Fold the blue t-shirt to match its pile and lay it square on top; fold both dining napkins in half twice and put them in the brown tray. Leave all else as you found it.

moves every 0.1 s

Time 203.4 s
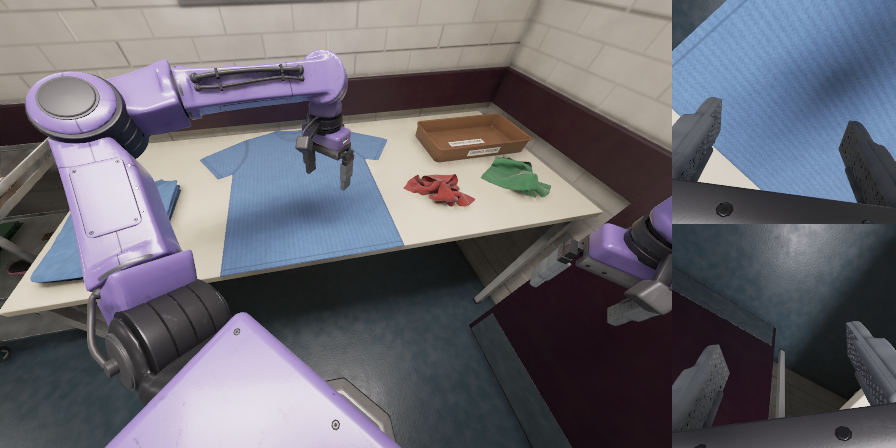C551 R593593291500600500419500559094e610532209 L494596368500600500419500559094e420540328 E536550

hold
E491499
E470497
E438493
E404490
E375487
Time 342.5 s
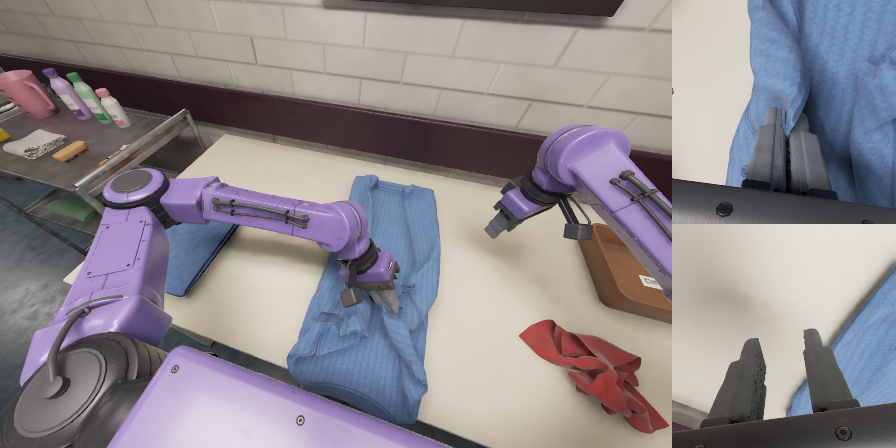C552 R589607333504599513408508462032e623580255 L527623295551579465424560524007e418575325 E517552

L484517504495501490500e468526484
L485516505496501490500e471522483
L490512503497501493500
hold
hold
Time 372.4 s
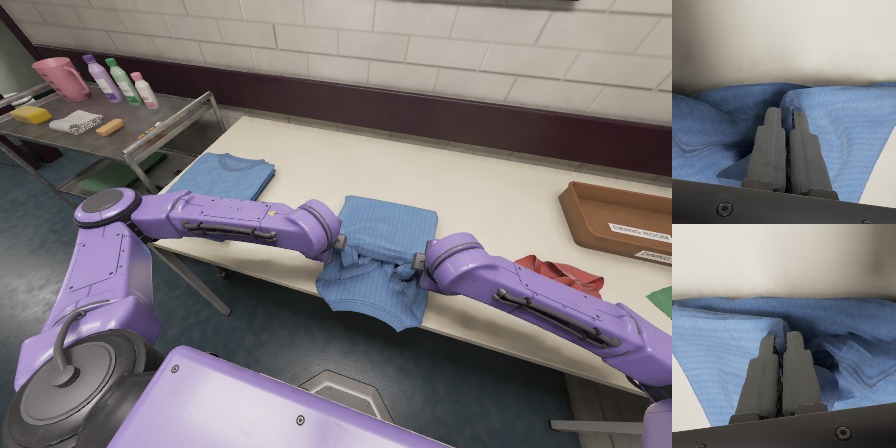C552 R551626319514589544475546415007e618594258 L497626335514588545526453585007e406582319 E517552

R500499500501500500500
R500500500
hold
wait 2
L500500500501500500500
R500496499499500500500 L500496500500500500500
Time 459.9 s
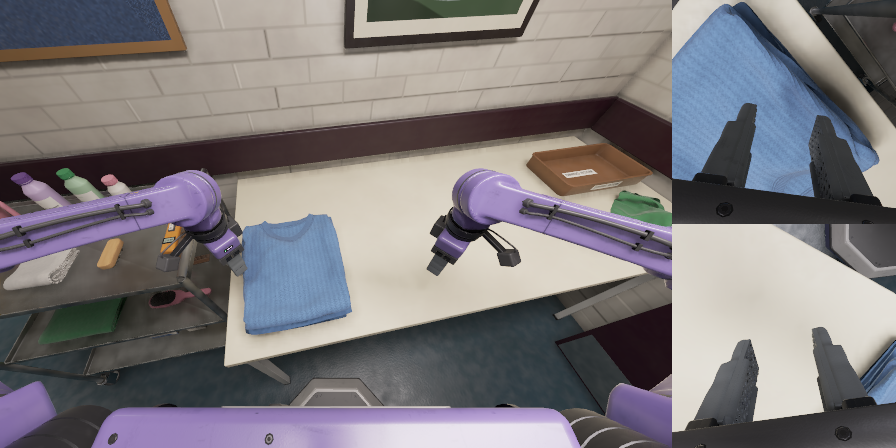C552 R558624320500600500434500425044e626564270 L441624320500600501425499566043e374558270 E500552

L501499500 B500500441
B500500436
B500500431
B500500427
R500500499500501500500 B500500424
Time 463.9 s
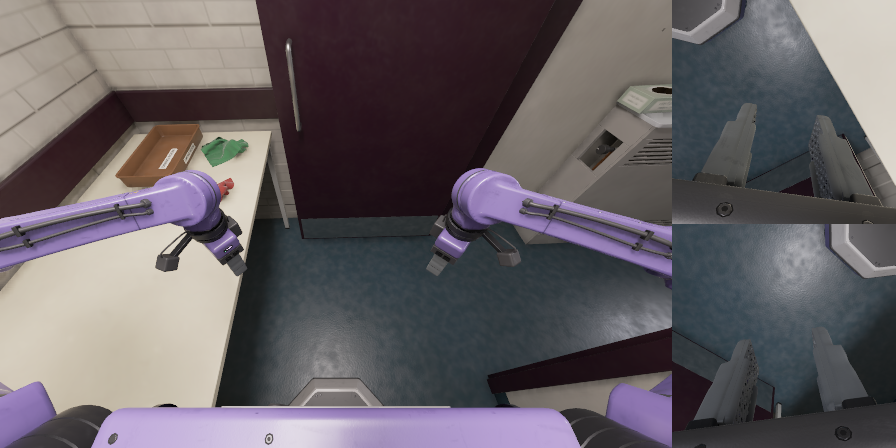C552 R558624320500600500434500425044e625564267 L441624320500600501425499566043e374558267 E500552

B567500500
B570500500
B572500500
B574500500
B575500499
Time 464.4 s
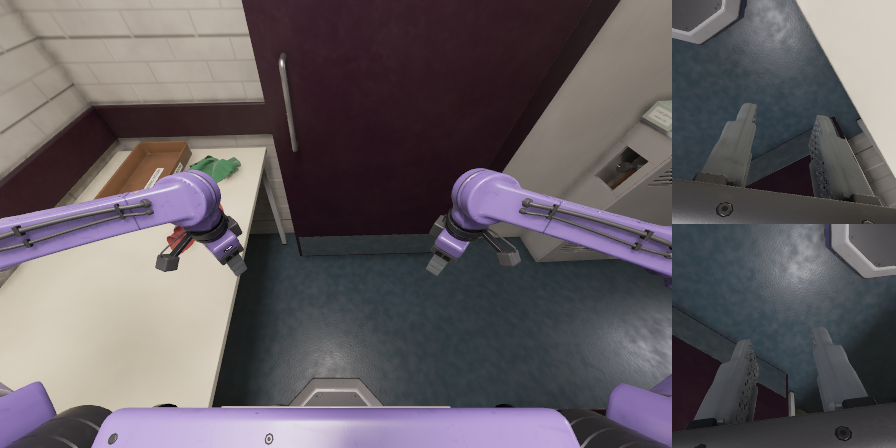C552 R558624320500600500434500425044e625564266 L441624320500600500425499566043e374558266 E500552

B575500499
B575500499
B573500500
B571500500
B569500500
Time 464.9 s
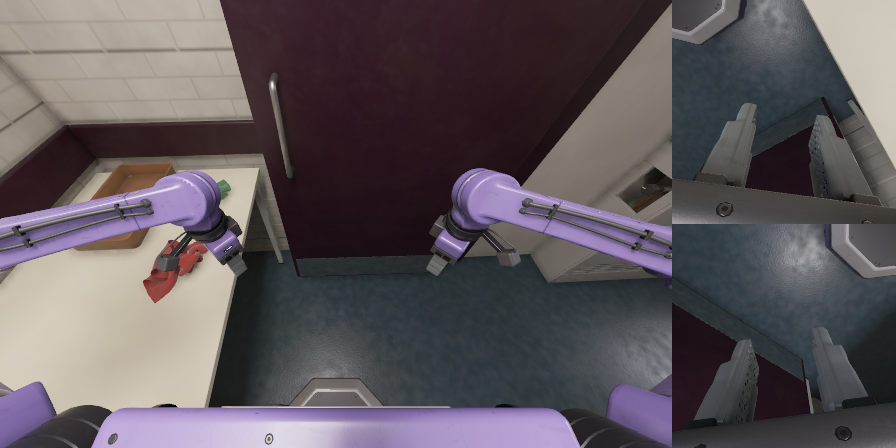C552 R558624320500600500434500425044e625564266 L441624320500600500425500566043e374558266 E500552

B566500500
B561500500
B556500500
B551500499
B546500499
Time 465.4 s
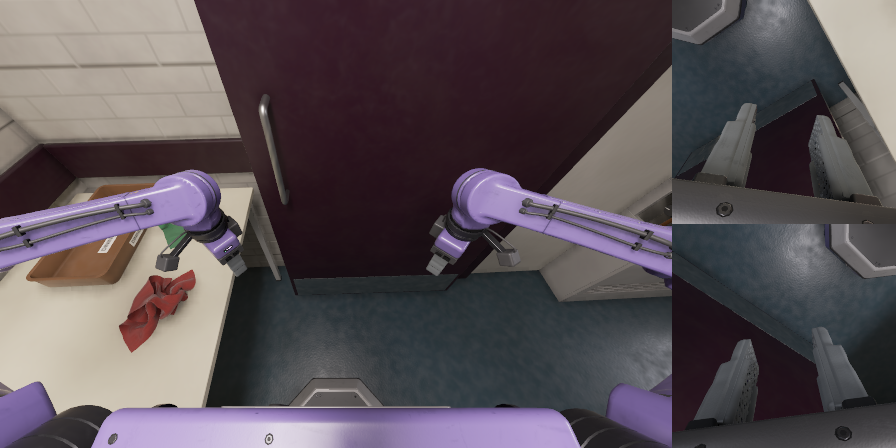C552 R558624320500600500434500425044e625564267 L441624319500600500425500566043e374558267 E500552

B539500500
B533500500
B526500500
B518500500
B510500500
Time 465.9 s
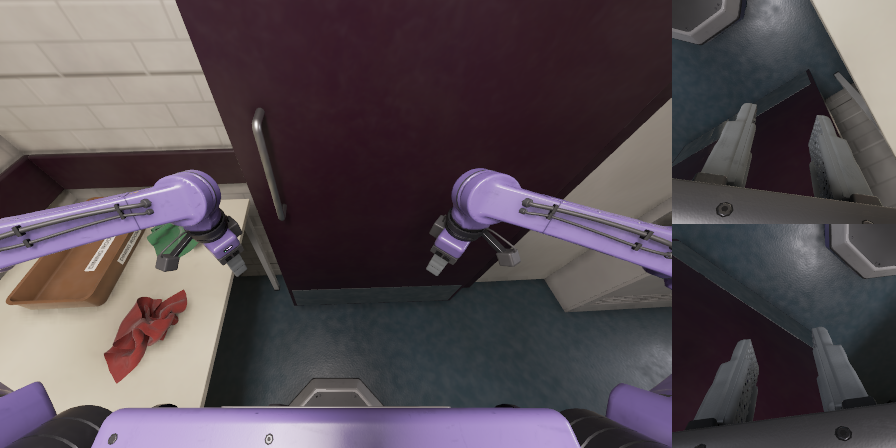C553 R558624320500600500434500425044e625564269 L441624319500600500425500566043e374558268 E500552

B504500501
B501500504
B500500511
B500500519
B500500527
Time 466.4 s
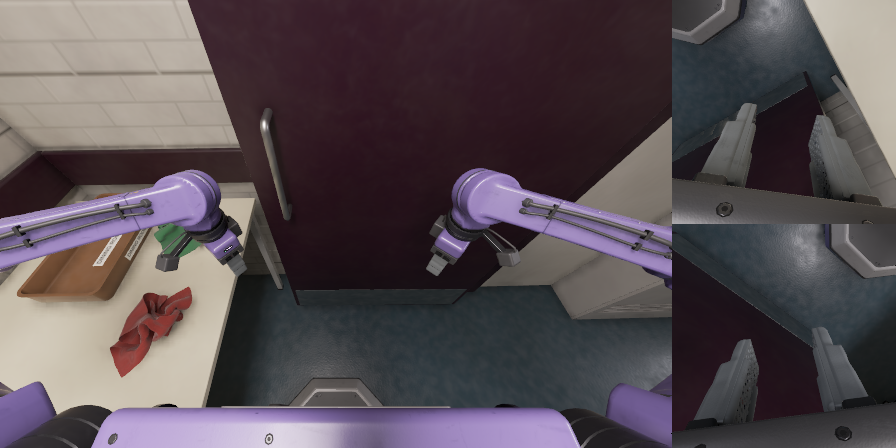C552 R558624320500600500434500425044e626564269 L441624320500600500425499566043e374558271 E500552

L499500500 B500500533
R499499500 B500500539
B500500545
R499500500 L499500499 B500500552
B500500558
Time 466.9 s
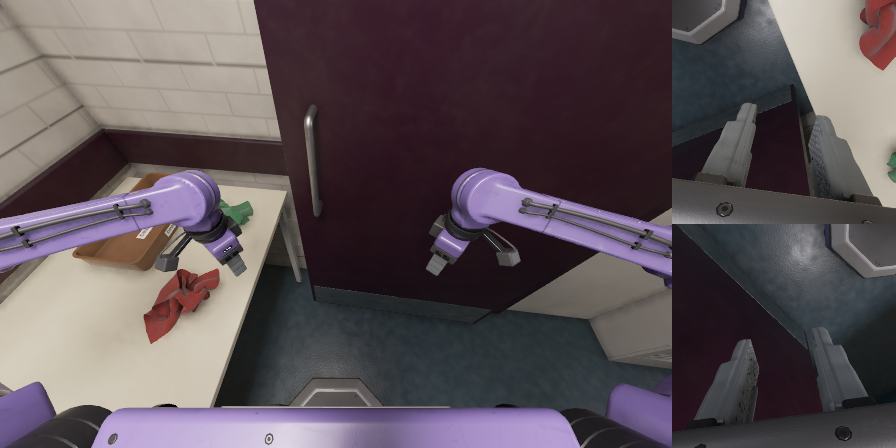C552 R558624320500600500434500425044e626563267 L440624319500600500425499566043e375558272 E500552

B500500563
B500500567
B500500571
B500500575
B500500579
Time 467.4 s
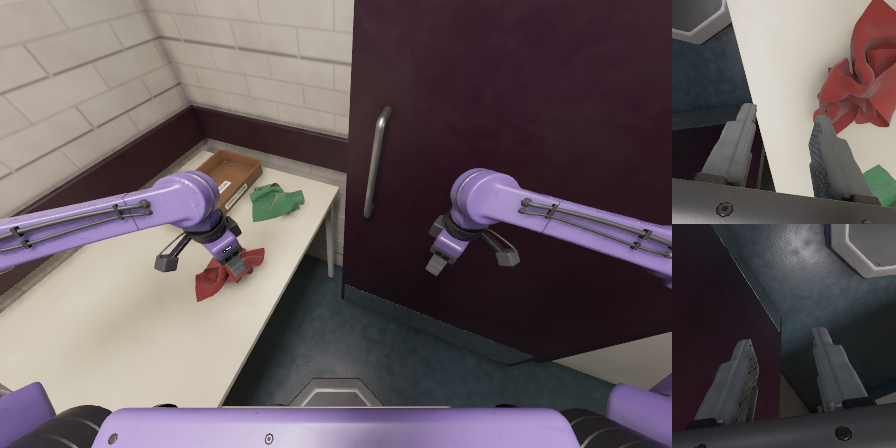C552 R558624320500600500434500425044e626564266 L440624319500600500425499566043e375558273 E500552

R499499500 B500500583
B500500585
B500500586
R500500500 B500500587
B500500588
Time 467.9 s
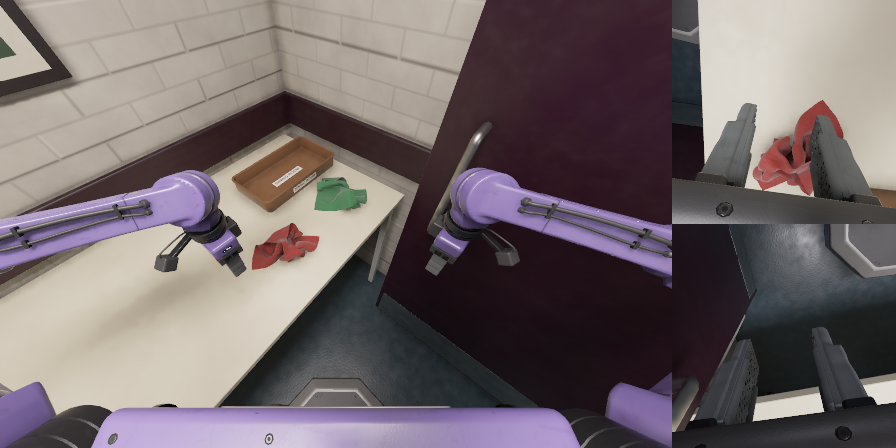C552 R558624320500600500434500425044e627563266 L440624319500600500425500566043e376558273 E500552

B500500588
B500500588
B500500587
B500500585
B500500582
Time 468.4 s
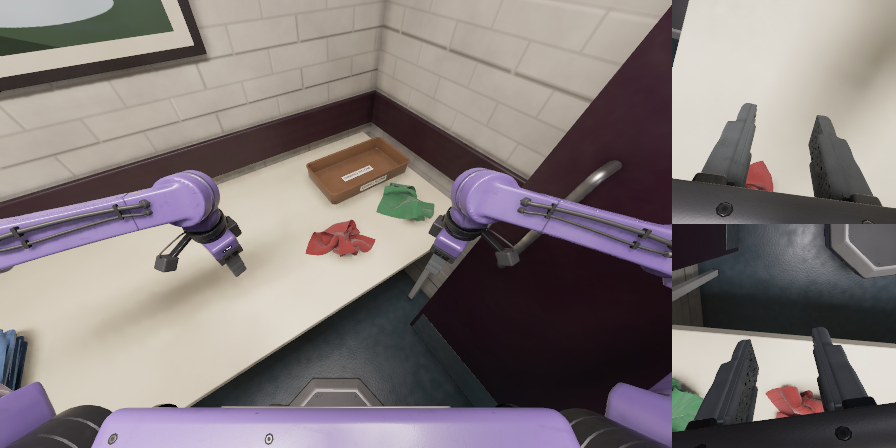C552 R558624321500600500434500425044e625563270 L440624319500600500425500566043e374558269 E500552

B500500579
B500500575
B500500571
B500500567
B500500562
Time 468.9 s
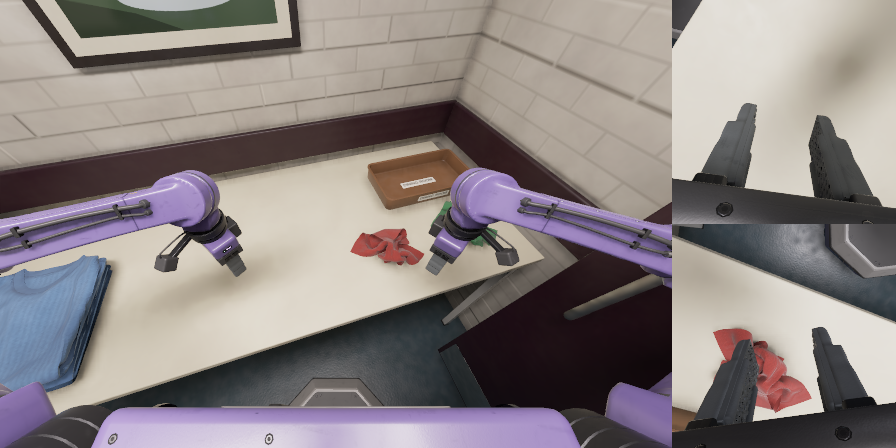C552 R558624321500600500434500425044e626563267 L440624319500600500425500566043e375558272 E500552

B500500556
B500500550
B500500545
R501500499 B500500539
B500500532
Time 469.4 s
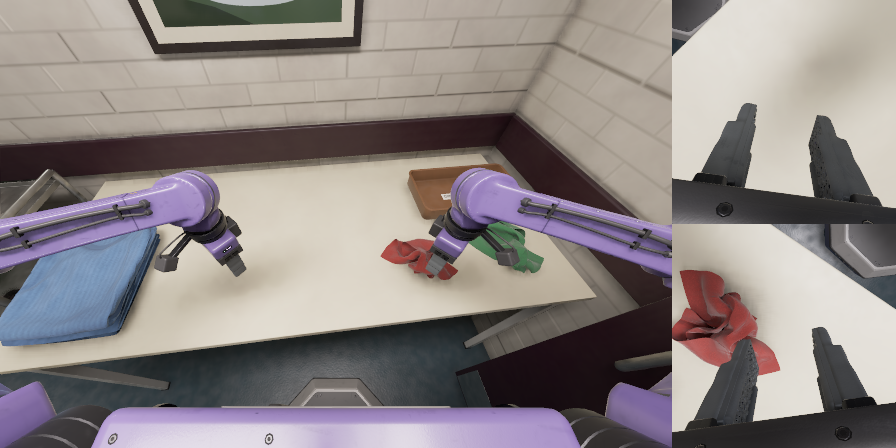C552 R558624320500600500434500425044e625563270 L440624319500600500425500566043e374558269 E500552

B500500524
R501500500 L501500500 B500500517
R502500500 L502500501 B500500510
hold
hold
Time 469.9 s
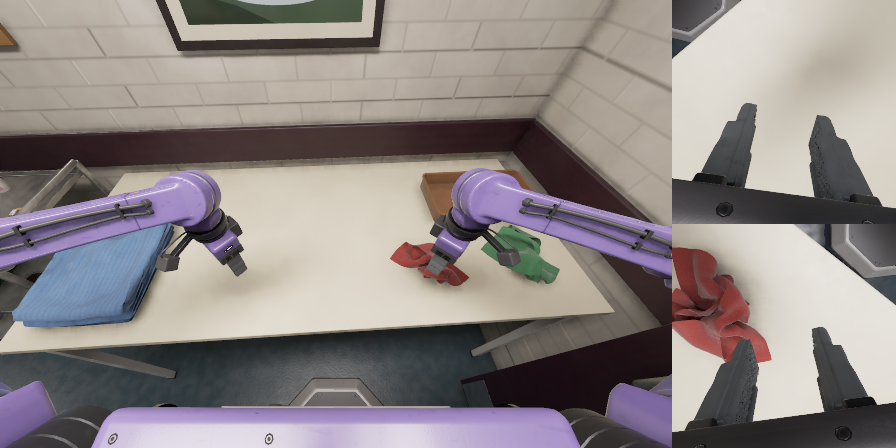C552 R558624320500600500434500425044e625564270 L441624320500600500425499566043e374558270 E500552

hold
hold
hold
E487501
E462504
E431507
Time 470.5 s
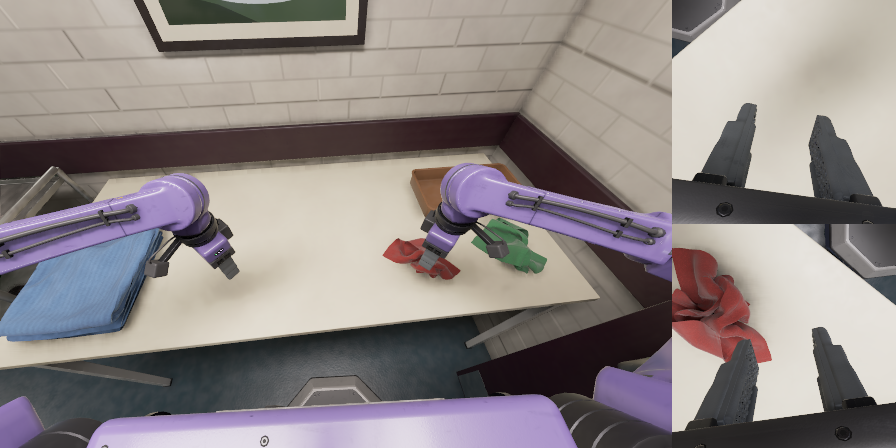C553 R551624325500600500440500420044e622563280 L434624315500600500420499560043e372557260 E496552

E411509
E411509
E434507
hold
hold
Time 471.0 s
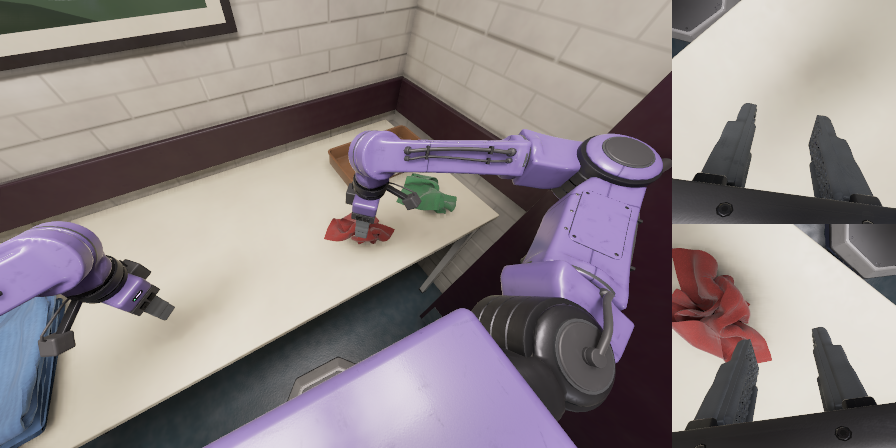C555 R515623338500600500472500404044e598563321 L409623287499600500404499528043e370557214 E475554

hold
hold
hold
hold
R501496516501500501500 L516503514503500499491
R501493533502500501500 L532507528505500499500
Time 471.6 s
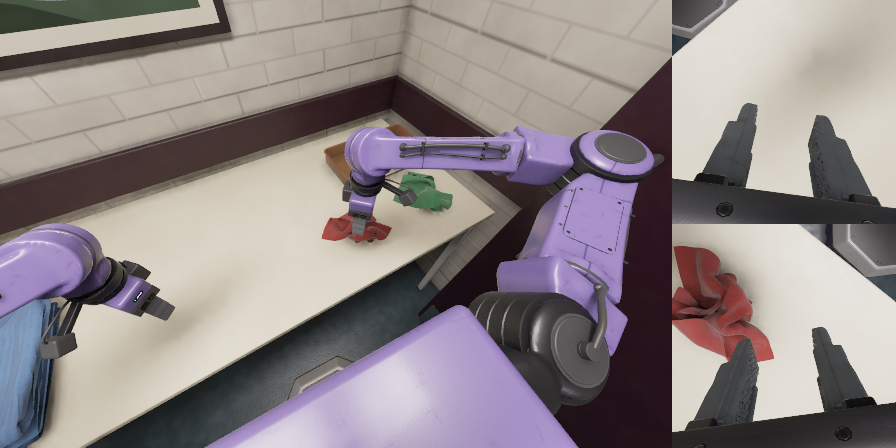C555 R515623339500600501473501404044e597563322 L410623287500600501404500527042e371556214 E474554

R502491545503500502500 L543510538507500498500
R503491546503500502500 L545511541508499498500e511494549
R502491544504500502500 L545511540508499497500e513498548
R501490541504500502500 L545512538509499497500e515501547
R501491539504500502500 L544512538509500497500e518499545
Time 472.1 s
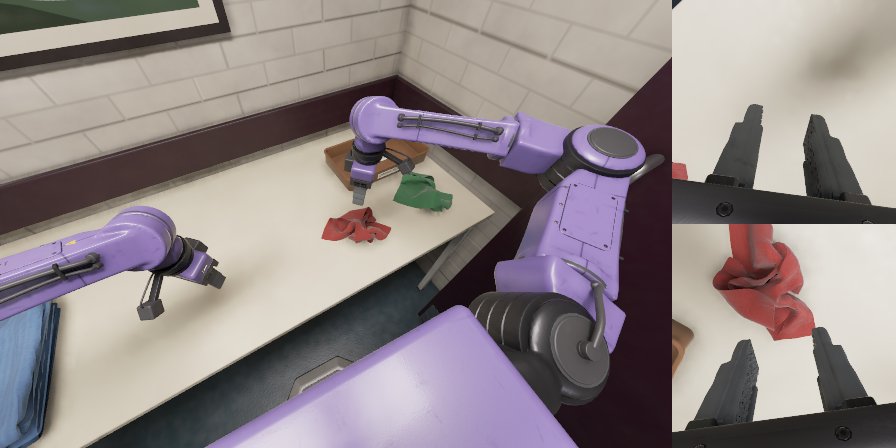C555 R515618361497600506473505404044e594562324 L432629307503599513403499526034e376553236 E474554

R502492539504500502500 L544513539509500498500e520503544
R502494537504500502500 L544514539509500498500e523504543
R501495535504500502500 L545515539509499497500e525508542
R501495532504500502500 L544515538509499497500e527509540
R500495530505499502500 L543515538509499497500e528513538
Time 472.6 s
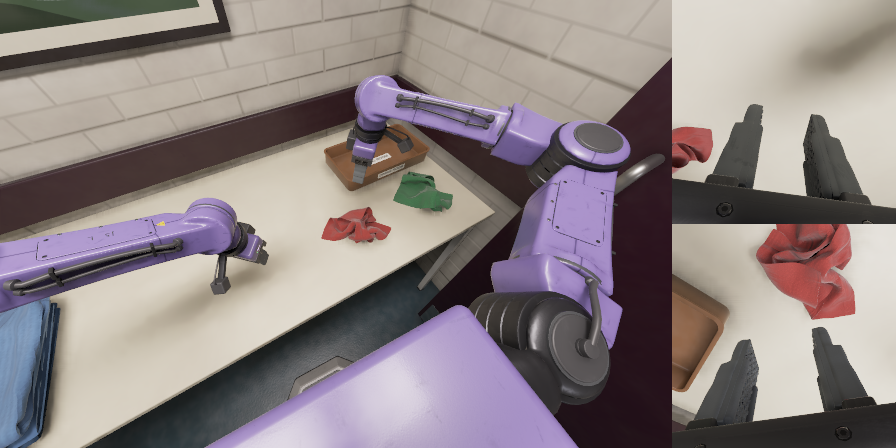C555 R516615378494599511473509404044e590561326 L452636324506596526403499525034e387555256 E474554

R501497528505499502500 L542516537509500497500e529515535
R501499525504500502500 L542517537509500498500e531516533
R500499522503500502500 L541516535508500498500e532517530
R500499519502500502500 L540515534506500498500
R500500518502500502500 L538515533505500498500
